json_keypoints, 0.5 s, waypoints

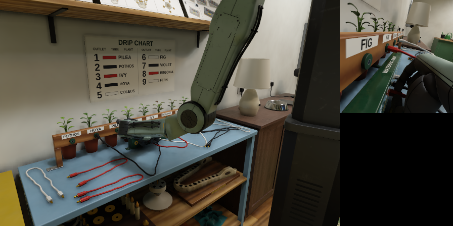R 583 -201 801, 37 -40 -84, -30 -91 29, 0, tips 21 42 128, 25 68 131, 8 55 76, -14 52 67. Base. Camera -109 573 1263, 56 -78 -28, -81 -59 1
{"arm": {"points": [539.3, -153.3, 902.0, 586.3, -191.9, 798.0, 580.2, -210.0, 803.9], "thumb": [20.8, 42.2, 127.7], "index": [25.4, 67.6, 130.6], "middle": [8.1, 54.6, 75.8], "ring": [-13.6, 51.9, 66.8]}, "base": [0.0, 0.0, 0.000]}

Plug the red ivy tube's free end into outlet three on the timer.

{"arm": {"points": [538.1, -152.3, 901.2, 584.5, -190.8, 796.9, 578.5, -208.9, 802.9], "thumb": [22.8, 50.9, 124.0], "index": [26.5, 57.5, 125.8], "middle": [8.1, 54.6, 75.9], "ring": [-13.6, 51.2, 67.5]}, "base": [-0.2, 0.0, 0.000]}
